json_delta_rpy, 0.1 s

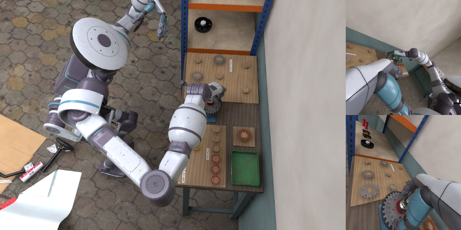R 639 31 934, 0 0 -100, 66 75 0, 78, tips 21 9 153, 34 106 154, 9 110 154. L 296 269 1151, -40 -86 -32, -92 35 20, 119, tips 21 14 152, 30 -130 154, 6 -130 154. Base. Camera 604 -826 2341, -9 47 -88, 99 14 -2

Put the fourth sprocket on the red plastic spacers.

{"right": {"position": {"x": 0.0, "y": -0.1, "z": 0.7}, "grip": 0.58, "thumb": {"thumb_x": -0.1, "thumb_y": 1.7, "thumb_z": 0.2}, "middle": {"middle_x": 0.0, "middle_y": -1.4, "middle_z": 0.8}}}
